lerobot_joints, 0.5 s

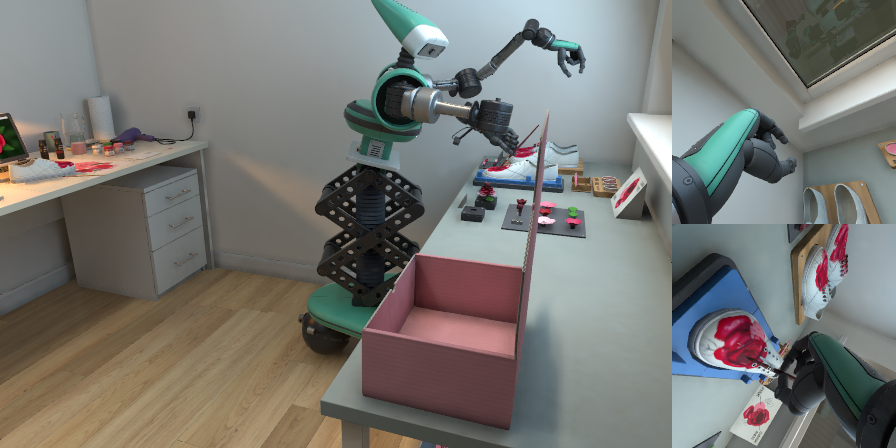R joints 97 27 -98 128 25 -101 17, 476 -54 101, 58 -66 -48, 60 74 -30, 0, tips 17 35 107, 19 53 108, 7 45 66, -10 42 59, -21 40 53. L joints 99 25 -48 82 38 -86 37, 699 126 365, 35 0 -94, -94 1 -35, 13, tips 15 -27 124, 15 -67 125, 6 -43 74, -10 -40 66, -21 -39 60. Torso joints 165. Base. Camera 51 -1978 519, -10 94 -34, 99 10 -2
{"right_j1.pos": 96.5, "right_j2.pos": 27.4, "right_j3.pos": -98.0, "right_j4.pos": 128.0, "right_j5.pos": 24.9, "right_j6.pos": -101.3, "right_j7.pos": 17.5, "right_grip.pos": 0, "right_thumb_x.pos": 16.9, "right_thumb_y.pos": 35.3, "right_thumb_z.pos": 106.6, "right_index_x.pos": 19.5, "right_index_y.pos": 52.8, "right_index_z.pos": 108.4, "right_middle_x.pos": 6.9, "right_middle_y.pos": 44.5, "right_middle_z.pos": 66.5, "right_ring_x.pos": -10.0, "right_ring_y.pos": 41.9, "right_ring_z.pos": 58.9, "right_little_x.pos": -21.4, "right_little_y.pos": 40.3, "right_little_z.pos": 53.4, "left_j1.pos": 99.4, "left_j2.pos": 25.2, "left_j3.pos": -48.1, "left_j4.pos": 81.9, "left_j5.pos": 37.9, "left_j6.pos": -85.9, "left_j7.pos": 36.7, "left_grip.pos": 14, "left_thumb_x.pos": 15.3, "left_thumb_y.pos": -26.6, "left_thumb_z.pos": 123.8, "left_index_x.pos": 15.1, "left_index_y.pos": -66.6, "left_index_z.pos": 125.3, "left_middle_x.pos": 6.4, "left_middle_y.pos": -43.4, "left_middle_z.pos": 73.8, "left_ring_x.pos": -9.9, "left_ring_y.pos": -40.0, "left_ring_z.pos": 66.2, "left_little_x.pos": -21.1, "left_little_y.pos": -39.3, "left_little_z.pos": 59.5, "t1.pos": 164.7, "forward.pos": 0.0, "left.pos": 0.0, "turn_left.pos": 0.0}

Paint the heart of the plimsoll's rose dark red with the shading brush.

{"right_j1.pos": 96.8, "right_j2.pos": 25.8, "right_j3.pos": -98.6, "right_j4.pos": 127.4, "right_j5.pos": 25.2, "right_j6.pos": -103.1, "right_j7.pos": 18.6, "right_grip.pos": 0, "right_thumb_x.pos": 17.7, "right_thumb_y.pos": 38.1, "right_thumb_z.pos": 105.6, "right_index_x.pos": 20.0, "right_index_y.pos": 49.3, "right_index_z.pos": 106.1, "right_middle_x.pos": 6.9, "right_middle_y.pos": 44.5, "right_middle_z.pos": 66.6, "right_ring_x.pos": -10.2, "right_ring_y.pos": 42.2, "right_ring_z.pos": 58.1, "right_little_x.pos": -21.2, "right_little_y.pos": 40.4, "right_little_z.pos": 53.1, "left_j1.pos": 99.3, "left_j2.pos": 25.2, "left_j3.pos": -48.1, "left_j4.pos": 81.8, "left_j5.pos": 37.8, "left_j6.pos": -85.8, "left_j7.pos": 36.7, "left_grip.pos": 14, "left_thumb_x.pos": 15.3, "left_thumb_y.pos": -26.7, "left_thumb_z.pos": 123.8, "left_index_x.pos": 14.8, "left_index_y.pos": -66.8, "left_index_z.pos": 125.7, "left_middle_x.pos": 6.4, "left_middle_y.pos": -43.6, "left_middle_z.pos": 73.2, "left_ring_x.pos": -9.9, "left_ring_y.pos": -39.9, "left_ring_z.pos": 66.2, "left_little_x.pos": -21.6, "left_little_y.pos": -39.3, "left_little_z.pos": 59.4, "t1.pos": 165.2, "forward.pos": 0.0, "left.pos": -0.1, "turn_left.pos": 0.0}
